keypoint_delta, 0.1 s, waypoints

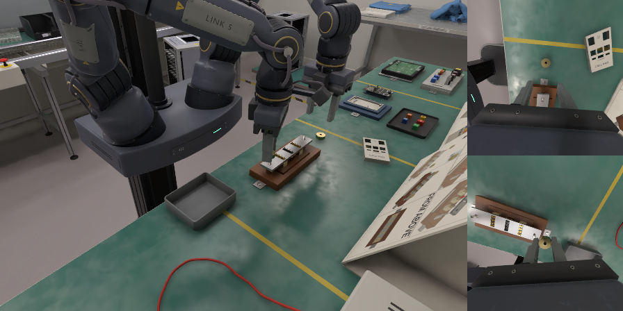R 77 364 516, 1 100 0, -31 0 -95, 25. L 227 365 694, -1 100 0, 73 0 -68, 50. Base. Camera 461, 0 59 81, 100 0 0

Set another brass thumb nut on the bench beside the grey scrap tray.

R491500474512499485489499515 L467500466500499501499499500 B500499500
